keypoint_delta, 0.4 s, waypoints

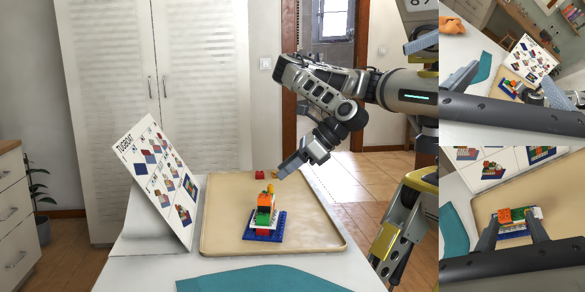R 142 308 886, -73 66 17, 23 0 97, 47. L 355 48 660, -93 36 7, -9 -42 90, 110. Base. Camera 1263, -1 26 97, 100 5 0

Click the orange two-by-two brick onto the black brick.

R554465517500501502501501502 L500500500 B500500500
